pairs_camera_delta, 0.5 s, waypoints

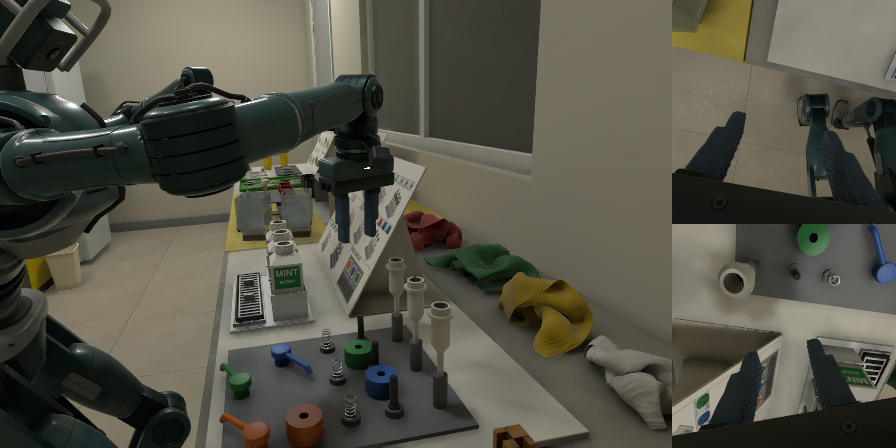R 34 12 729, 2 95 32, -84 19 -50, 40. L -321 -144 1149, 6 96 26, 19 24 -95, 65. Base. Camera 392, -5 -97 -26

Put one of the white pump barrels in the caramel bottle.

R: position x=+60 y=+11 z=-34 rotation rx=-4.7 ry=-7.3 rz=-4.9 | L: position x=+0 y=+0 z=+0 rotation rx=+0.2 ry=+0.0 rz=-0.3
